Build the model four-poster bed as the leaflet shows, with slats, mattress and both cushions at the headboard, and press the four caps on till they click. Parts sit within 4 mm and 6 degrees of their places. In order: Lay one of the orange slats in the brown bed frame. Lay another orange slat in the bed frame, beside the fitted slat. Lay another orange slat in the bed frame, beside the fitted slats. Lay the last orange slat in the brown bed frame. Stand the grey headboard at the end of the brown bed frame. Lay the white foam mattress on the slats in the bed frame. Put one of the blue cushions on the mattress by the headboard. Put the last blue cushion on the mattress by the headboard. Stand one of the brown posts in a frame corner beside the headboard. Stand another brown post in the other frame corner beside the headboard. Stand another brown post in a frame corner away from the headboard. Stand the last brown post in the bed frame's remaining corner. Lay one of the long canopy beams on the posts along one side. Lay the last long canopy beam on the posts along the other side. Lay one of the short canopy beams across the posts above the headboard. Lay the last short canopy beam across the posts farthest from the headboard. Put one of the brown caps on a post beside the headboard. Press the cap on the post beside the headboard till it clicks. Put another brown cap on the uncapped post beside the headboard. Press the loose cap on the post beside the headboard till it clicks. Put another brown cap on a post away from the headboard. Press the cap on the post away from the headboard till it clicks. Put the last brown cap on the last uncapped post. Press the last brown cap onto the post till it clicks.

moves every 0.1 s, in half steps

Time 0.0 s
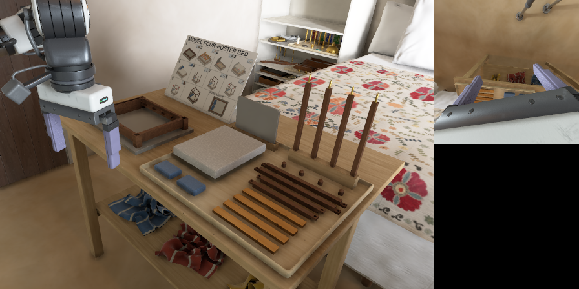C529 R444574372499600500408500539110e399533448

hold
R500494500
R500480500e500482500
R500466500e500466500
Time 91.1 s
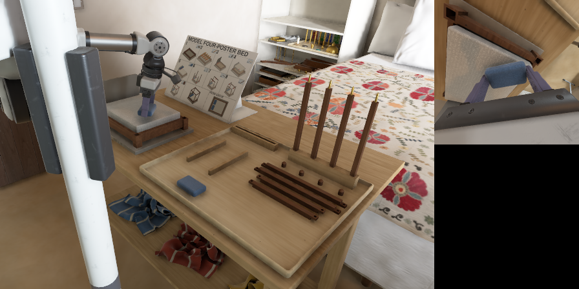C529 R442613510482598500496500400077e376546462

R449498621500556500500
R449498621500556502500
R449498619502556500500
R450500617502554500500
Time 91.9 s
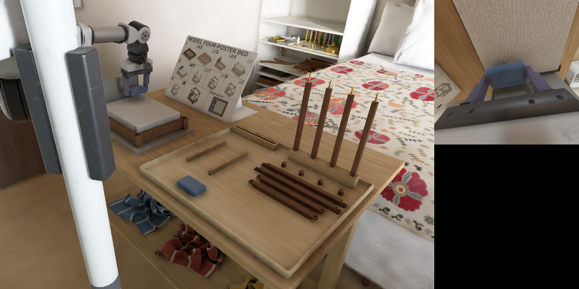C529 R424612552487599511434500425077e387546467

R495500516
R498500508
hold
hold
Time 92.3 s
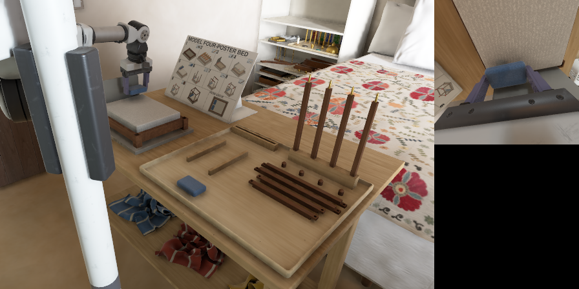C529 R423612554487598512432500427077e388547467

R500500500500502500500
hold
hold
R498518502500498500500
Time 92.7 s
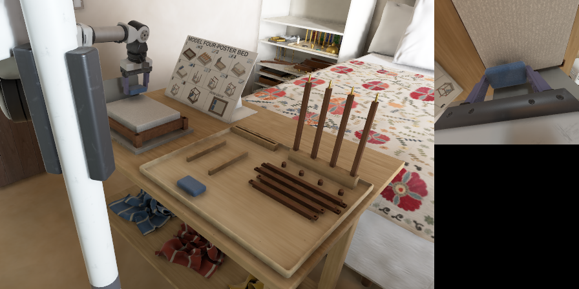C529 R423612554487598512431500428077e388547467

R496534504
R498538504
R500528502
R500514500
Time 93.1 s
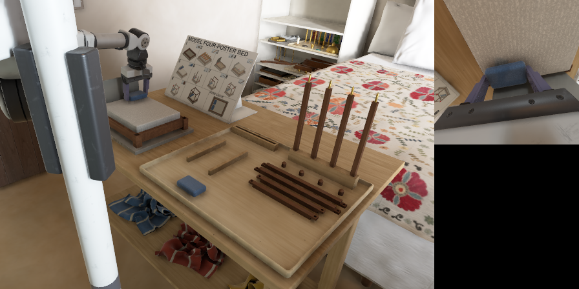C529 R422619555487598512431500427077e389550468

hold
hold
R500500500
R500500500500500500510
R500500500500500500508
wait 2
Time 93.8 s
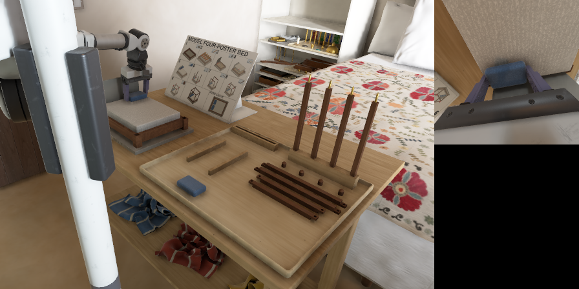C529 R422619555487598512431500427082e389550468

hold
hold
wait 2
R500474500
R504448496500498500500
